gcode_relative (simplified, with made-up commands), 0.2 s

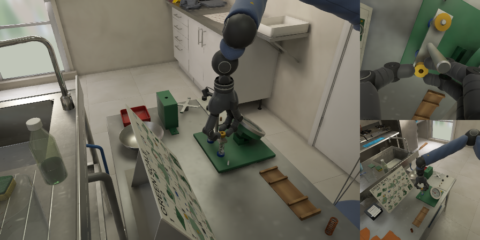R 801 -227 104, -2 1 -100, -93 -36 2, 14, tips 0 -20 158, 15 16 160, -15 17 160. Base. Camera 1149 414 650, -25 -79 -55, -95 32 -3

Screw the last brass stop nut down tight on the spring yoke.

G91 G1 X0.0 Y-0.1 Z-2.1 A0.0 B0.0 C0.0 S0.0
